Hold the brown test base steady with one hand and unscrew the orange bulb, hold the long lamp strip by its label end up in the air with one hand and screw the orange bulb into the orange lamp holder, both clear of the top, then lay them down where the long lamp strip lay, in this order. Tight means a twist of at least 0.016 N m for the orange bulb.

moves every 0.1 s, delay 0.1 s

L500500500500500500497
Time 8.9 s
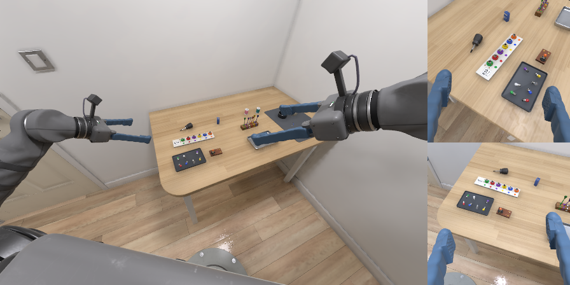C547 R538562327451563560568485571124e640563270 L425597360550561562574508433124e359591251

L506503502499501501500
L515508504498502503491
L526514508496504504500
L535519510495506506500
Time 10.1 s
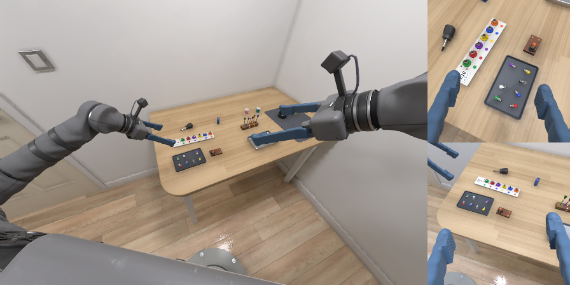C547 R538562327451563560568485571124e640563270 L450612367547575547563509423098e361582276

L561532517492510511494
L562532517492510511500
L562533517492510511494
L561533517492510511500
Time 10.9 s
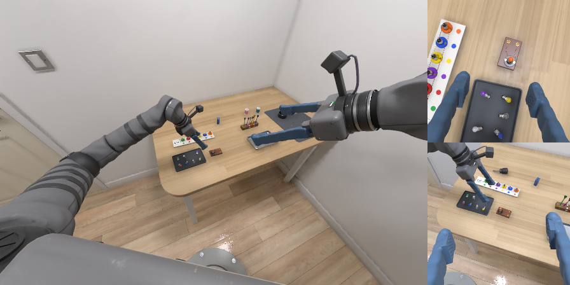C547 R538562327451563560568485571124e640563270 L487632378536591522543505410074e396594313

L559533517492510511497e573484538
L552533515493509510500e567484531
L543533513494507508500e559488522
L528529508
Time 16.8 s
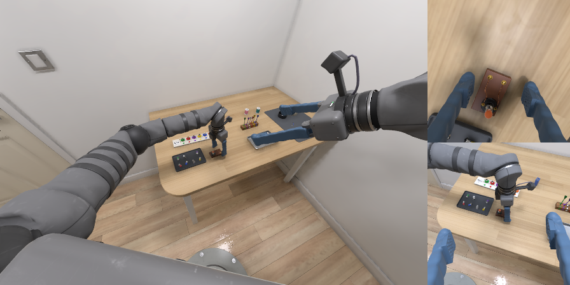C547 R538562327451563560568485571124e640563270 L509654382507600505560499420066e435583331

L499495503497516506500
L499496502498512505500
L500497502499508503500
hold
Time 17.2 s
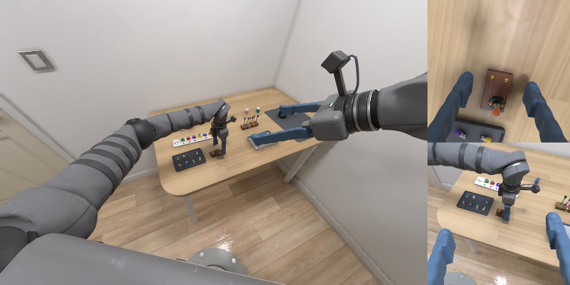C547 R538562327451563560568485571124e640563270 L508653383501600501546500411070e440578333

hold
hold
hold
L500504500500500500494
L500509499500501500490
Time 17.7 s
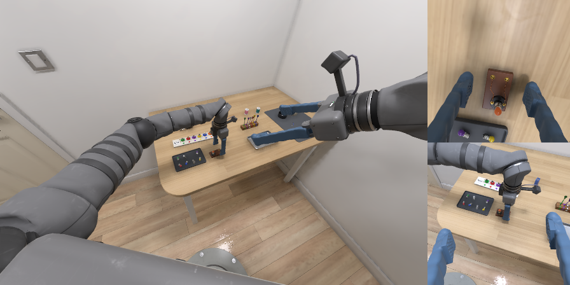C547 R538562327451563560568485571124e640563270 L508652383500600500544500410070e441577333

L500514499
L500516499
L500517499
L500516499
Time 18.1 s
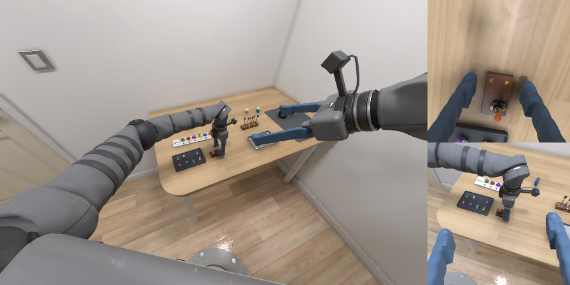C547 R538562327451563560568485571124e640563270 L508656383500600500543500410060e442579333

L500512500
L500508500
L500505500
hold
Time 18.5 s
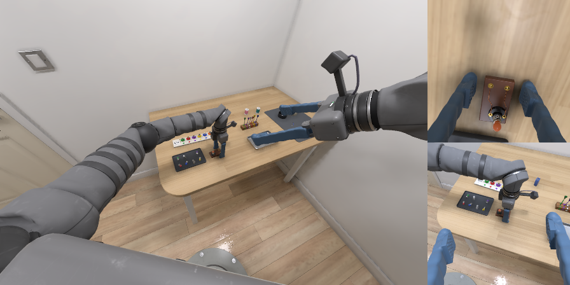C547 R538562327451563560568485571124e640563270 L508660382500600500543500410060e443581332

L500503500500500500490
L500503500500500500490
L500503500500500500490
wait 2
L500503500500500500490
L500502500500500500483
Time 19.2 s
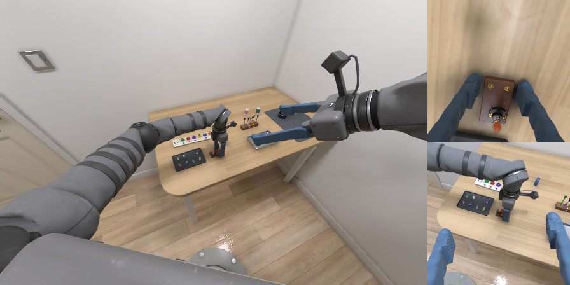C547 R538562327451563560568485571124e640563270 L508660383500600500543500410050e443581332

hold
hold
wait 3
L499496500
L499490499
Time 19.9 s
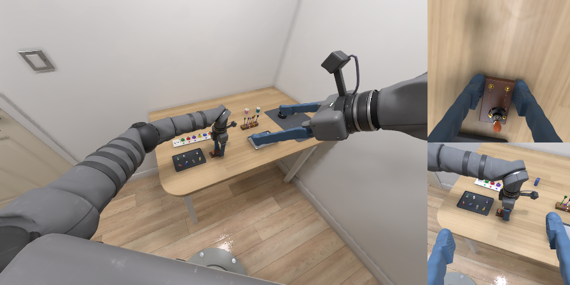C547 R538562327451563560568485571124e640563270 L508660383500600500543500410039e443581332

L499488498500494500500
L500489497500487500500
L500493495500481500500
R500501500500500500492 L500496495500477500500
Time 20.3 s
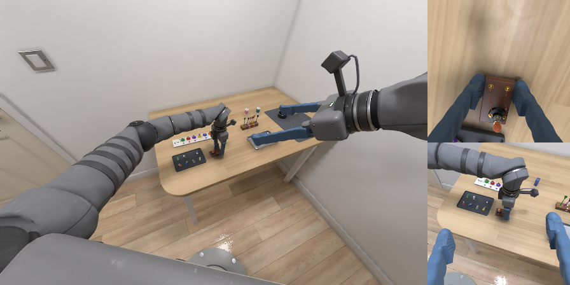C547 R538562327451563560568485571124e640563270 L508657382500600500550500413039e442580333

R500503501498503501500 L500498494500476500500
R500507503495506503476 L499500495500475500500e497509497
R499512505490510506500 L499500494499475500500
R498516507487514508466 L499501494500474500500
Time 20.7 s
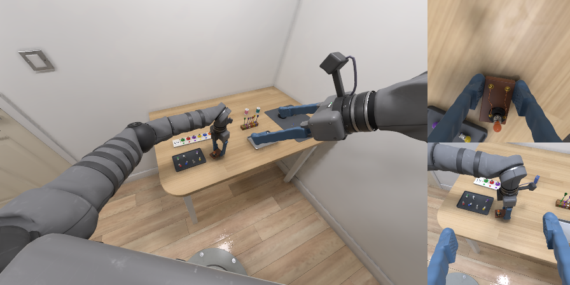C547 R538563327452564560571488569106e640564270 L508656380500600500570500429039e440581332

R497519508485517509500 L499500494500474501500
R496521508484518509483 L500500494500474501500
R497521509484519510500 L500500494500475500500
R497521509484518510483 L500500494500475500500e496500500
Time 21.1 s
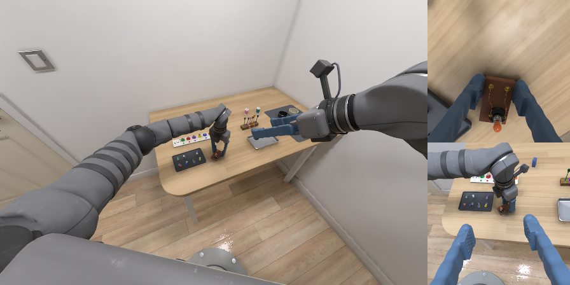C547 R538569330456569557582505557067e637566274 L508656378500600500587500451039e439583331

R497521508484518510500 L499500494500475500500e495499500
R497522508484518509484 L499499495500475500500e496497501
R497521508484519509500 L500500494499475500500e496500500
R496521509484519509491 L500500494500475500500e496502499
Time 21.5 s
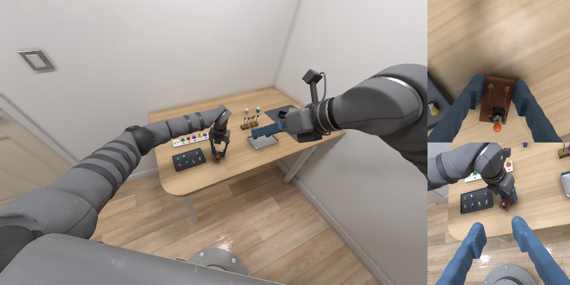C547 R537576332459574553590523537036e634569278 L508656376500600500597500476039e438583331

R496521509484519509500 L500500494500475500500e496501500
R496521509485520509500 L499500494500475500500e496499500
R497521508485520508500 L499500495500474500500e496499500
R497521508486521507500 L499500495499474500500e496501499
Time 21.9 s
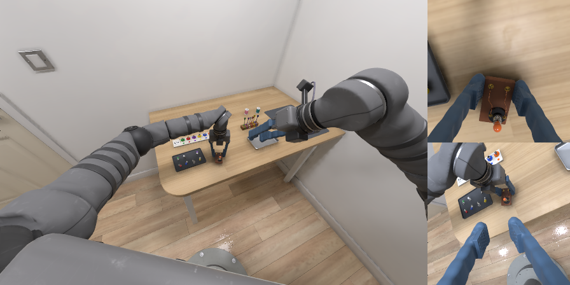C547 R535582335462579548592537513028e630572282 L508656375500600500600500503039e437584331

R497521509486521507500 L500500494500475500500e496500500
R497521509487522506500 L500500494500475500500e496498500
R497521509487522506500 L500500494500475500500e496499500
R497521508487522506500 L499500494500475500500
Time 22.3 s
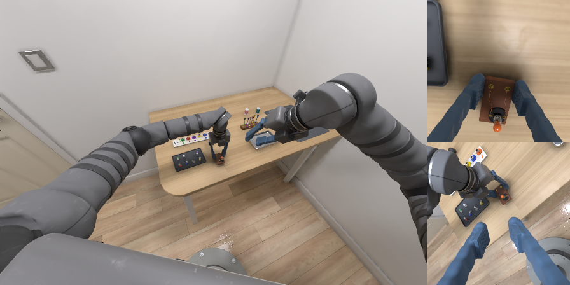C547 R535589338466583544589543486028e626575285 L507656373500600500595500531039e436584331

R497521508487522506500 L499500494499475500500
R496521508487522506500e490503508 L499500494500475500500e497502499
R496522508487522506500e491502508 L500499494500474500500e497499500
R497521509487522506500e493499507 L500500494500475500500e497499500
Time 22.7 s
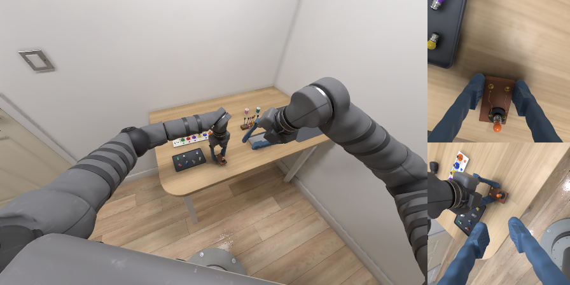C547 R533596340471587539579545459028e622578288 L507657371500600500583500555039e435584331

R497521509487522506500e493498507 L500504495500479500500
R497520509488523505500e492499507 L499508497499484500500
R497521508489523504500e492497508 L499511498
R497521508489524504500e491497509 L500510499500495500513
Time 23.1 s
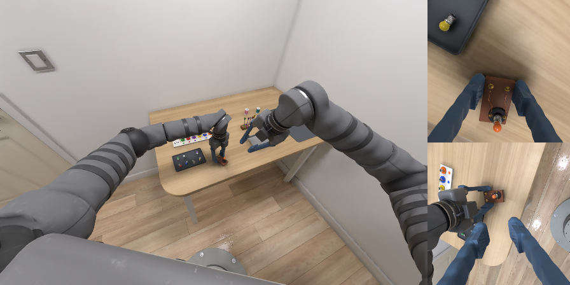C547 R532602343474590534564542436028e619578290 L507658370500600500569500572039e434585330

R497521509490524503500e492493509 L500508499
R497521509490524503500e491495509
R496520509490524503500e489496510
R495520509490524503500e488496511
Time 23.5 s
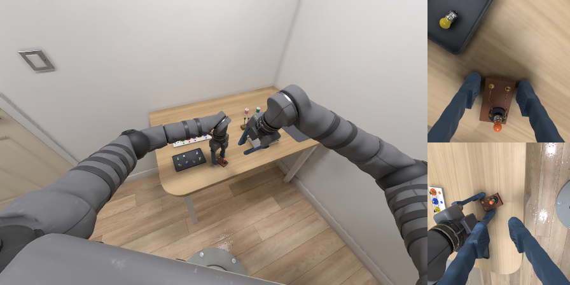C547 R531609346479593529543536417028e617576293 L507660369500600500567500574051e434586330

R494521510490524502500e486499511
R493521510490524502500e485498512
R492521511490524502500e483498512 L500501501497500497500
R491520511490524502500e482499512 L500500501494500494500
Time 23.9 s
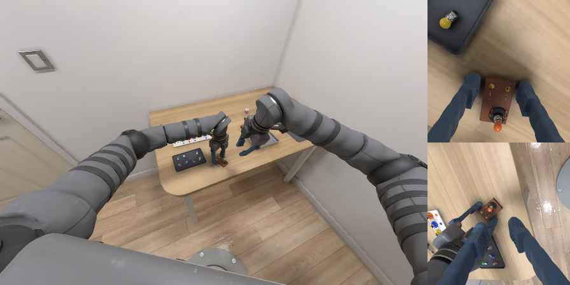C547 R530615349483596524519527405028e613576297 L507660369500600500567500574051e434586330

R489521511491525502500e482497513 L500499500490500489500
R489521512491525501500e480499513 L500499500487500485500
R488521512492525500500e478498513 L501498500485500482500
R488520513493525500500e477496514 L501497500484500481500
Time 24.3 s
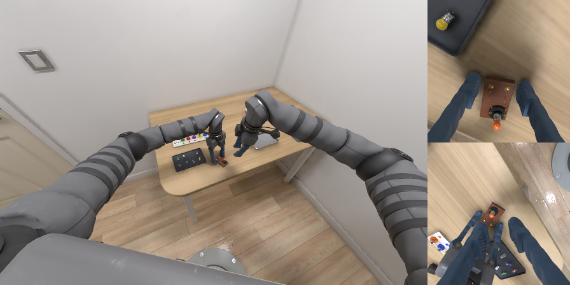C547 R526622352487598517492517402028e607575301 L507659369511599489567500574052e432588329

R487520513493525499500 L501497500483500481500
R487520513494525499500 L500497500483500481500
R487521513494525498500 L500497500483500481500
R487521513494526498500 L500498500483500481500
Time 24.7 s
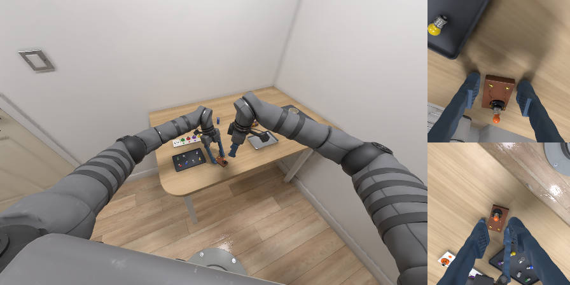C547 R522628357492599512466509406028e599575305 L507659369531591472567500574052e430591327

R487521513493526498500 L500498500483500481500
R487520513494526498500 L500498500484500481500
R488520512494525498500 L500500500487499485500
R489521511494525498500 L500501500491499489481
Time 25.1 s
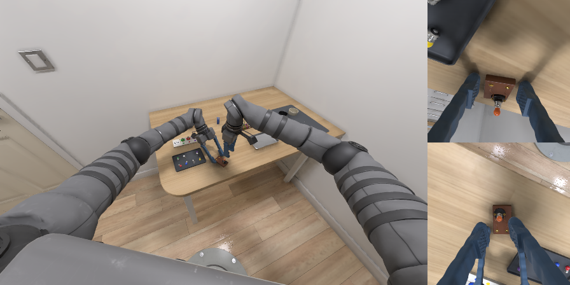C547 R518634361497600506442503419028e589577308 L507658369548576456567500574052e434592327

R491523509495522498500
R493525507495518499500 L501502500498500497500
R496523505497512499500
R498519503
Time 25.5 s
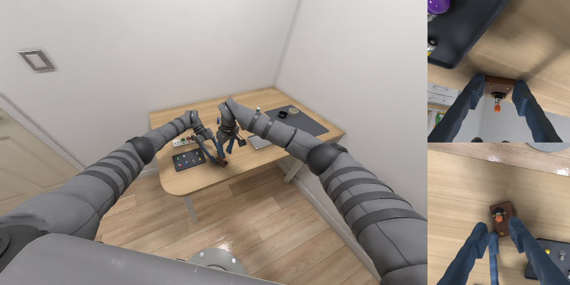C547 R516642363500600500425500434028e580580310 L507658369553570452567500574039e438592327

R499513501
hold
hold
hold
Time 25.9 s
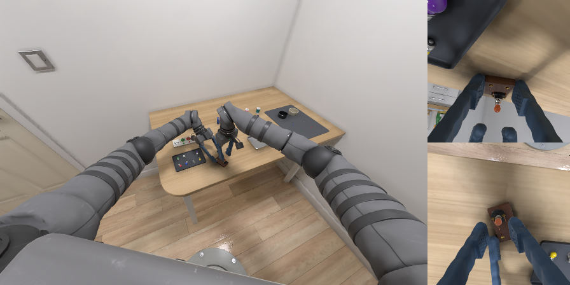C547 R515646364500600500422500437028e578583309 L507658369554569452567500574039e438592328

hold
R500506500500500500495
R500511500500500500493
R501518500
R501521500
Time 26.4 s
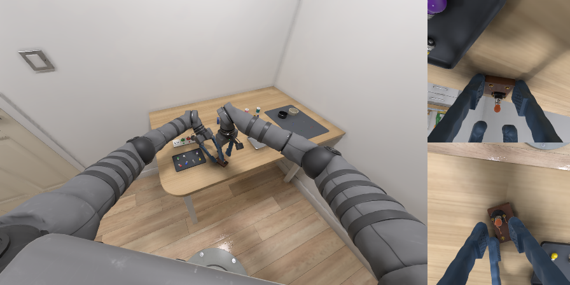C547 R515647364500600500422500437028e578584309 L507658369554569452567500574039e438592328

R501519500
R500514500
R500509500
hold
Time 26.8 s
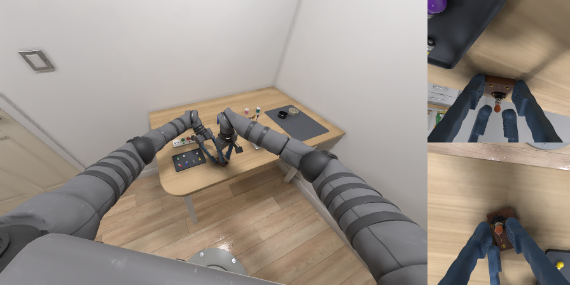C547 R515653364500600500422500437021e577587308 L507658369554569452567500574039e438592328

hold
R500500500500500500487
R500500500
hold
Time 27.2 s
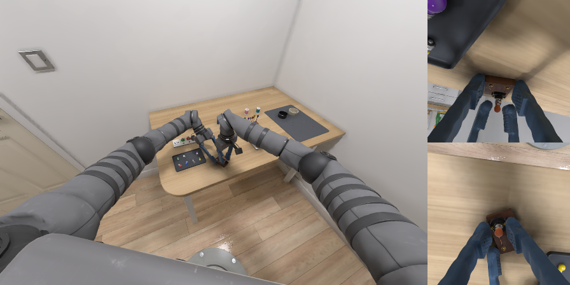C547 R515654364500600500422500437021e577587308 L507658369554569452567500574039e438592328

hold
hold
hold
R500500500500496500500
R500500500500477500500
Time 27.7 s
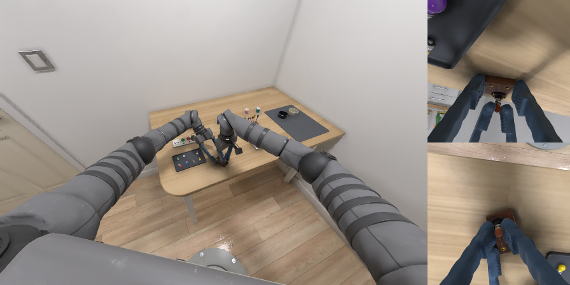C547 R515654364500600500422500437009e577587308 L507658369554569452567500574039e438592328

R500500500500454500500e506482506
R500500500500436500500e506476508
R500500500500427501500
R500500500500424500500
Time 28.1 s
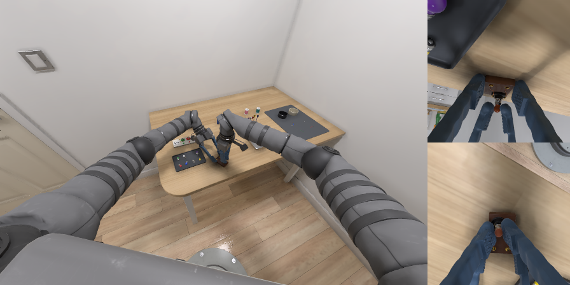C547 R515654364500600500459500409009e578584309 L507658369554569452567500574039e438592328

R500500500500423500500
R500500500500423500500
R500500500500423500500
R500500500500423500500
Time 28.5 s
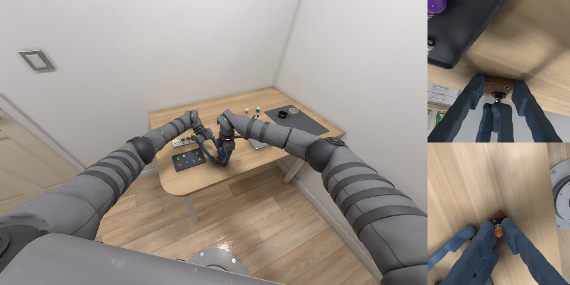C547 R515654364500600500539500408009e579577311 L507658369554569452567500574039e438592328

R500500500500423500500
R500500501500423500500
R500500501500423500500
R500500501500423500500
